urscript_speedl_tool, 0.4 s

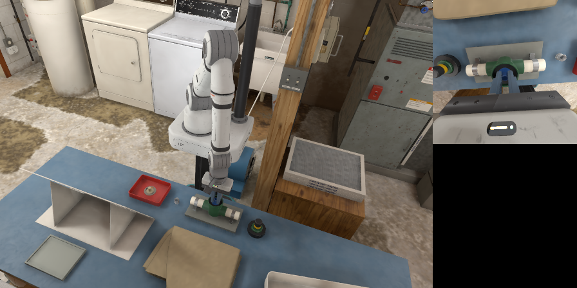R 61 917 733, 0 100 -1, -94 1 34, 13. Base. Camera 1013, 4 65 76, 100 -7 0

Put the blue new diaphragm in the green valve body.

speedl(in_tool([0.000, 0.000, -0.001, 0.00, 0.01, 0.00]), a=5)
rq_move(194)
set_base([0.000, 0.000, 0.000])
